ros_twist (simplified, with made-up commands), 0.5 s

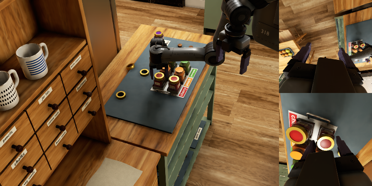R 182 -606 98, 0 0 -100, 81 -59 0, 70. L 316 -54 553, 0 0 -100, 0 -100 0, 94. Base. Camera 1156 522 1333, -44 -60 -67, -76 65 -8

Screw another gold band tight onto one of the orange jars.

right_twist: {linear: {x: 0.000, y: 0.000, z: 0.022}, angular: {x: 0.00, y: 0.00, z: 0.32}}
right_gripper: {position: 0.070}
left_twist: {linear: {x: 0.000, y: 0.000, z: 0.000}, angular: {x: 0.00, y: 0.00, z: 0.00}}
left_gripper: {position: 0.094}
cmd_vel: {linear: {x: 0.000, y: 0.000}, angular: {z: 0.000}}
